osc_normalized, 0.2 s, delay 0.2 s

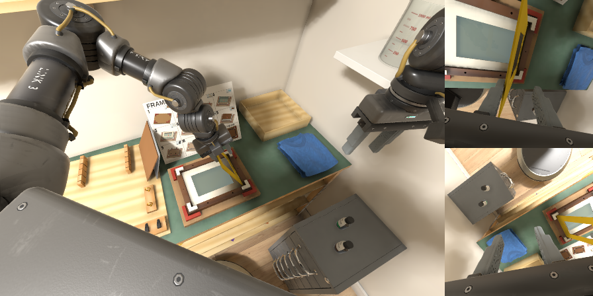R 450 -170 462, 0 0 -100, -42 91 0, 50. L 478 155 246, 24 -25 -94, 65 -68 34, 45. Base. Head 20 52. Camera 121 26 769, 58 21 -79, 34 -94 0

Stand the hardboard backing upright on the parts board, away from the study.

[0.000, 0.000, 0.000, 0.000, 0.000, 0.000, 0.08, -0.055, 0.054, -0.046, 0.000, 0.000, 0.000, 0.18, 0.000, 0.000, 0.000, 0.000, 0.000]
